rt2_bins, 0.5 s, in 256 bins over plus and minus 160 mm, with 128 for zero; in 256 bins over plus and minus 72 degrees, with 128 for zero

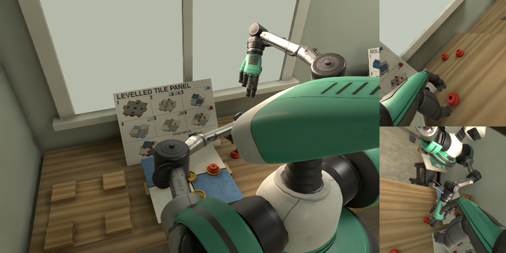R 512 -342 276, 1 0 -100, -63 78 -1, 42, tips 15 18 124, 23 75 125, 6 75 125, -10 40 66, -22 39 59. L 471 -251 63, 1 0 -100, -87 49 -1, 42, tips 15 -18 125, 23 -75 126, 7 -75 125, -10 -40 66, -21 -40 59. Base. Camera -136 375 798, 67 -44 -60, -55 -84 0

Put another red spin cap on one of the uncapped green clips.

0 128 128 128 128 128 128 144 128 128 128 128 128 128 128 128 128 128 128 128 128 128 128 129 126 101 128 128 128 143 128 128 128 128 128 128 128 128 128 128 128 128 128 128 128 128 128 128
